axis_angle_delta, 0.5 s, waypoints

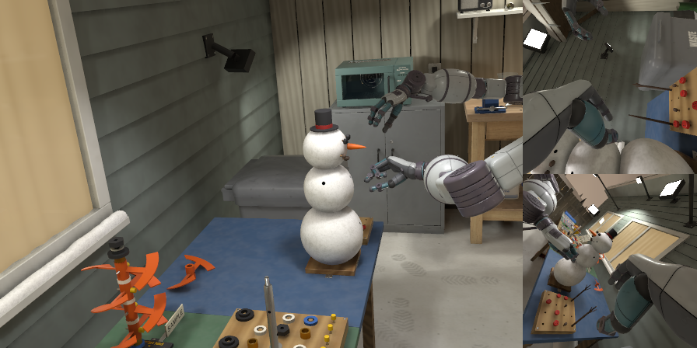R 718 -344 356, 46 32 -83, 33 80 49, 78, tips 21 9 153, 30 107 154, 6 107 154. L 720 -12 230, 86 25 -45, -48 73 -49, 10, tips 21 -37 154, 23 -80 155, 8 -54 93. Base. Camera 484 1828 914, 31 -90 -32, -95 -30 -10

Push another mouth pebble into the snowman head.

right position: 0.0 0.0 0.0; rotation: 0.92 -0.32 0.23 0.1; gripper: 7.8; thumb: 0.0 0.0 0.0; middle: 0.0 -0.1 0.0
left position: 5.3 -6.3 -7.3; rotation: -0.25 0.94 0.23 27.1; thumb: 0.0 0.0 0.0; index: 0.0 0.0 0.0; middle: 0.0 0.0 0.0
base: 0.0 0.0 0.0
